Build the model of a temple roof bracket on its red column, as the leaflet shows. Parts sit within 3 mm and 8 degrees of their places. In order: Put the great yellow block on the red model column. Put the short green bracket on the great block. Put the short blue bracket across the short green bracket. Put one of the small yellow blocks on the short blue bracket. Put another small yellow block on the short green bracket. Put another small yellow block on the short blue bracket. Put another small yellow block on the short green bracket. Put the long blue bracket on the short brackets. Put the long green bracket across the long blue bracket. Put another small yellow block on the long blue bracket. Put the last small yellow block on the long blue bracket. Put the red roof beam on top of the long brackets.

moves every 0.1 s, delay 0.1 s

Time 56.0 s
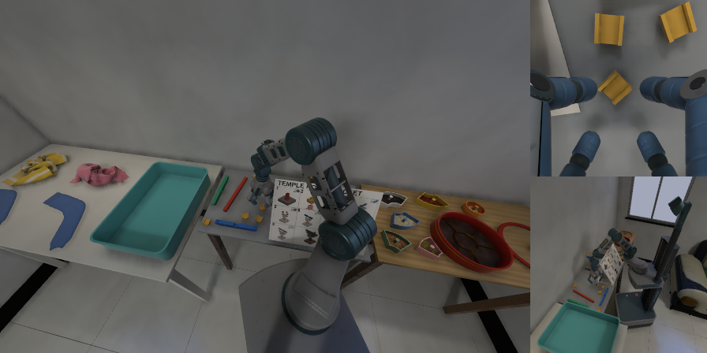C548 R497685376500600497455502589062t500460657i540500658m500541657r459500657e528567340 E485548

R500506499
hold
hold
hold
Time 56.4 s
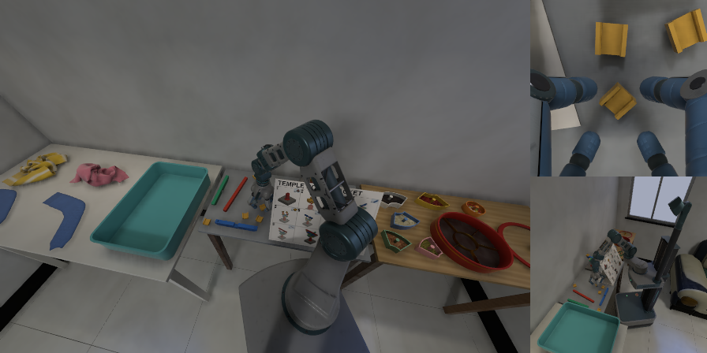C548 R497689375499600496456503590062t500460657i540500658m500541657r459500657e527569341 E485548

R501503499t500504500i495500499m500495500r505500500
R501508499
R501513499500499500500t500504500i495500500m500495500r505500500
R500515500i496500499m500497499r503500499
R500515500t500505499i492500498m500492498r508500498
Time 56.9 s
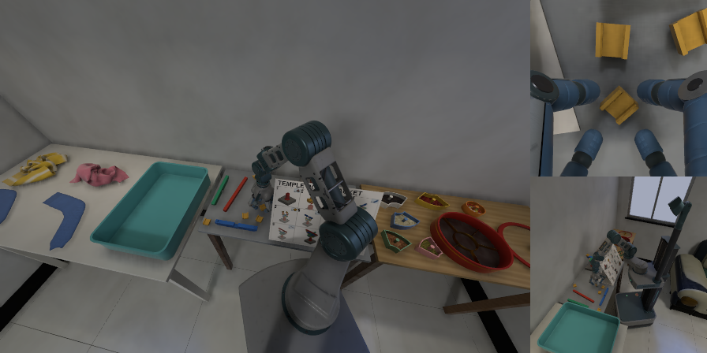C548 R497692374499600496455503589054t500463657i536500657m500537657r464500657e526570342 E485548

R500512500t500501499i498500499m500497499r503500499
R500507500t500504499i494500499m500493499r506500499
Rt500499501i503500501m500503501r497500501
R500501500t500499501
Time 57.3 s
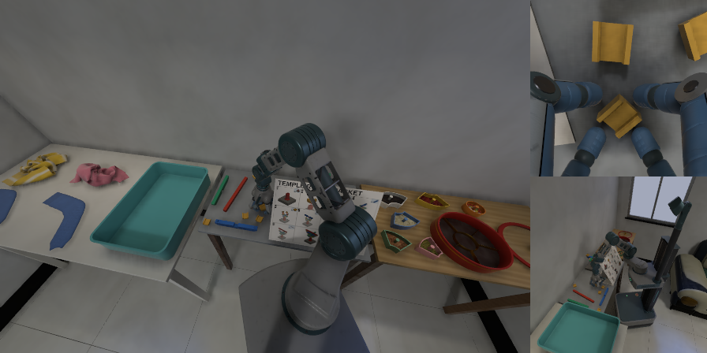C548 R497697374499600496455503589046t500466656i532500656m500532656r469500656e524573344 E485548

hold
hold
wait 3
Rt500511500i489500500m500489500r511500500
hold
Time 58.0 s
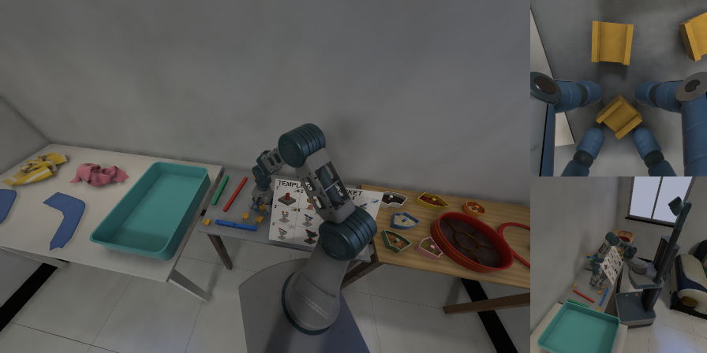C548 R497698374499600496455503589050t500465657i534500657m500534657r466500657e524574344 E485548

Rt500512500i489500500m500489500r511500500
Rt500501500i499500500m500498500r501500500
Rt500505498i493500497m500493497r507500497
Rt500509496i487500494m500486494r513500494
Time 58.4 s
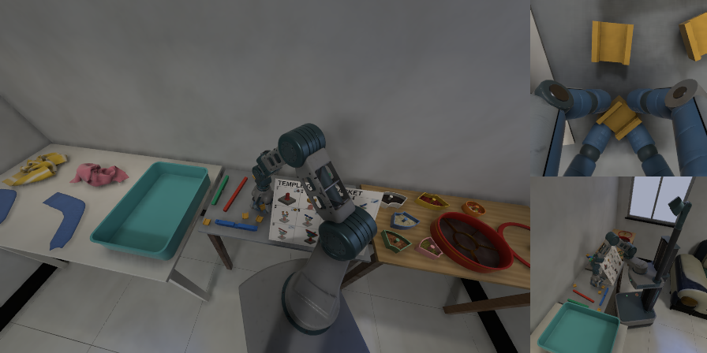C548 R497697374499600496455503589029t500477657i524500657m500524657r476500657e524574344 E485548

Rt500512495i482500492m500482492r518500492
hold
hold
hold
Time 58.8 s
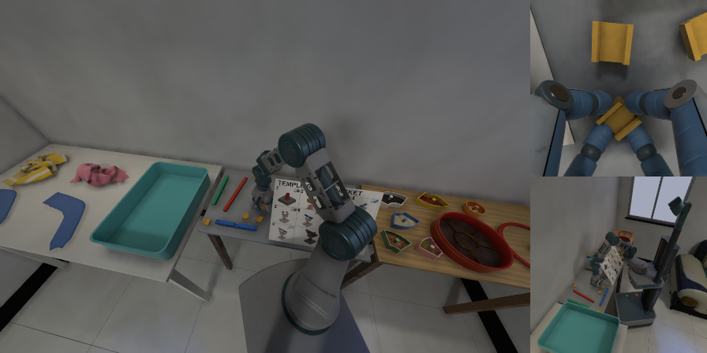C548 R497698374499600496455503589025t500478656i522500656m500522656r478500656e524574344 E485548

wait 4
R500496500
R500490500
R500480503500502500500
R501470509500505500500
R502467520500509500500
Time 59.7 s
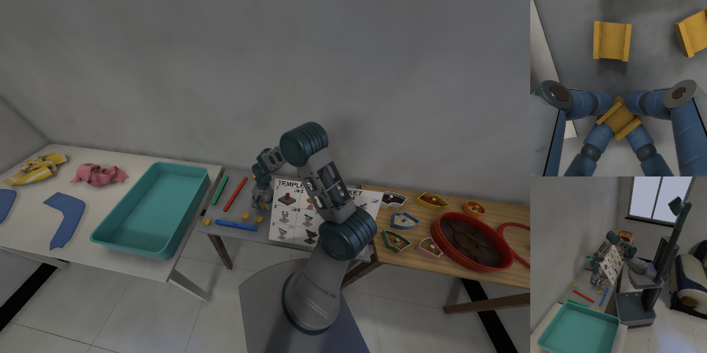C548 R497693375499600497456503590025t500478656i522500656m500522656r478500656e526571343 E485548

R504470532500514500500
R509475538500518500500
R517479536500519499500
R525480529500519500500
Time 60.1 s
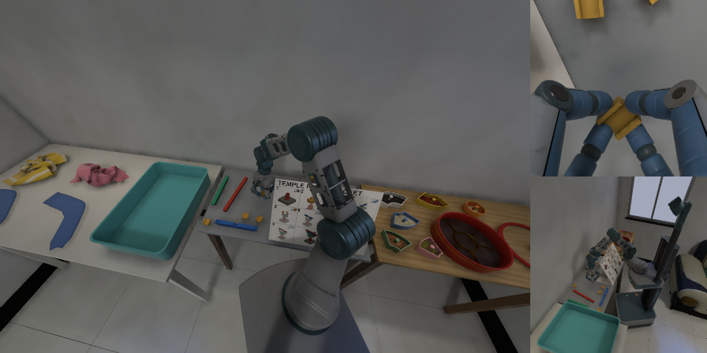C548 R499680387498600497474502597025t500478656i522500656m500522656r478500656e530567344 E485548

R531479522500519500500
R537477518500519500500
R541475515500519500500
R545474512500515500500
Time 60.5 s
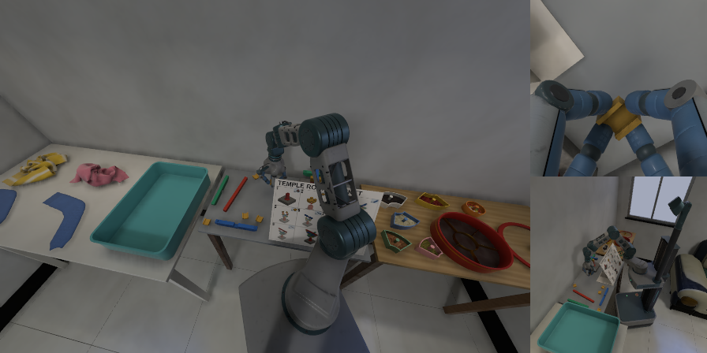C548 R511671397498600497502503600025t500478656i522500656m500522656r478500656e538565345 E485548

R547474511e528495491
R548474510500502500500
R548474509
R546477509
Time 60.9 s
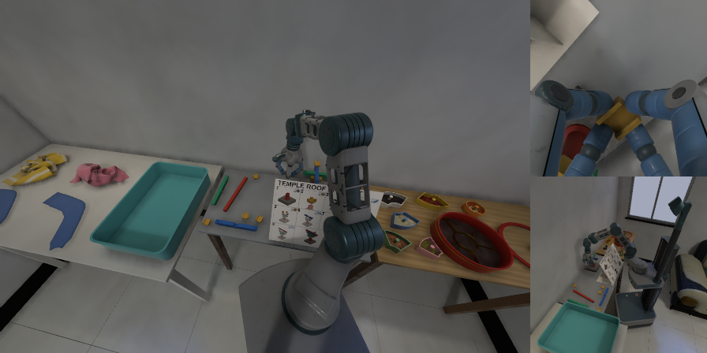C548 R531660403497600498516503599025t500478656i522500656m500522656r478500656e549563342 E485548

R542482508
R533491506
R520502504500500499500
R509508502
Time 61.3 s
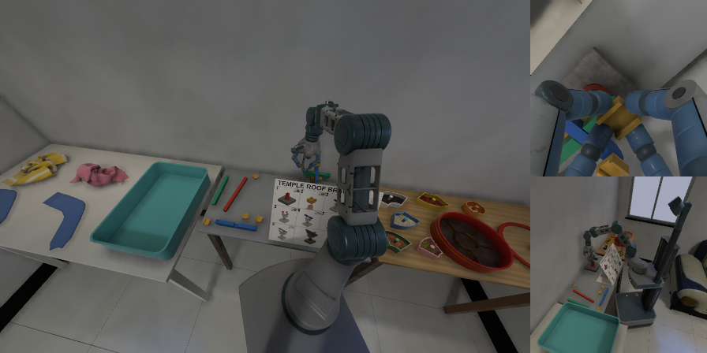C548 R548652406497600498516503599025t500478656i522500656m500522656r478500656e557562340 E485548

R503506501
hold
hold
hold
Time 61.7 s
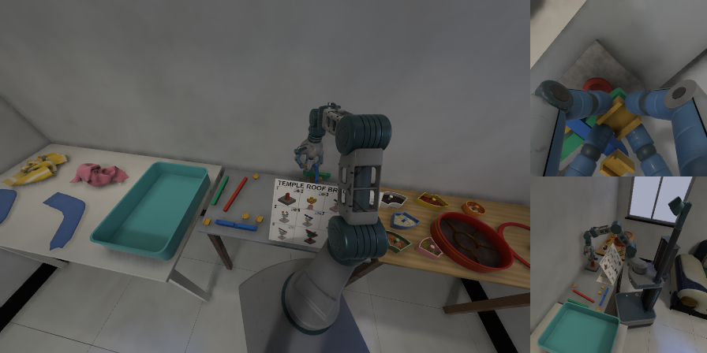C548 R551654407497600498516503599025t500478656i522500656m500522656r478500656e558563341 E485548

R499503499500500499500
R499505498501501499500
R499506499
R500506500
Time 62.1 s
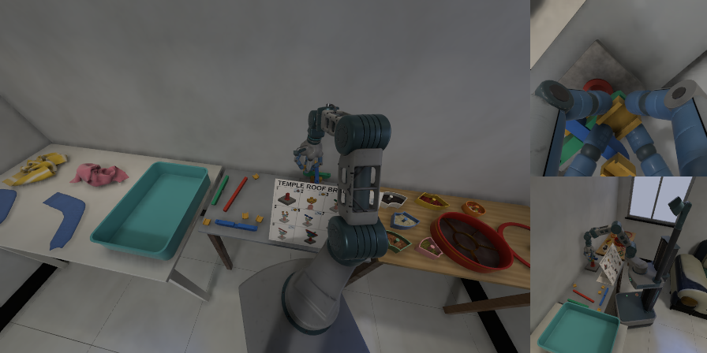C548 R551656406498600498517502599025t500478656i522500656m500522656r478500656e558563341 E485548

R500506500
R500505500
hold
R500502500
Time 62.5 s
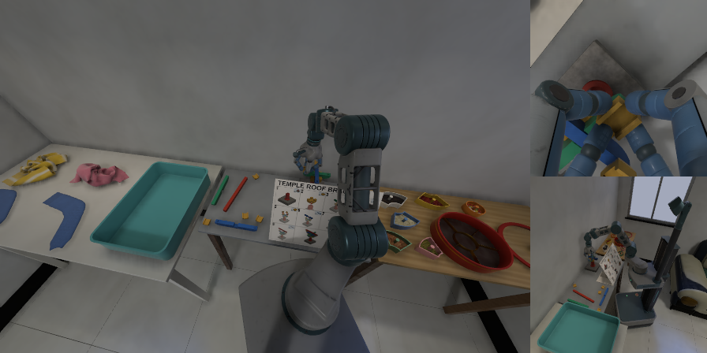C548 R551658406498600499517502599025t500478656i522500656m500522656r478500656e558563342 E485548

hold
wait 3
Rt500508497i488500495m500488495r512500495
Rt500503499i496500498m500496498r504500498
Rt500499500i501500500m500501500r499500500
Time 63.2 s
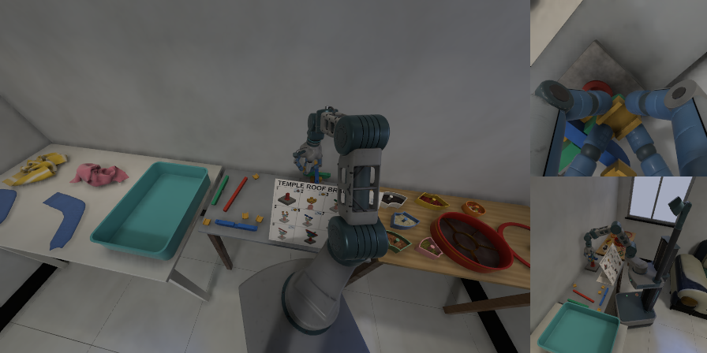C548 R551658406498600499517502599025t500478656i522500656m500522656r478500656e558563342 E485548

Rt500497500i503500500m500503500r497500500
Rt500495500i505500500m500505500r495500500
Rt500487500i513500500m500513500r487500500
Ri511500501m500511501r489500501
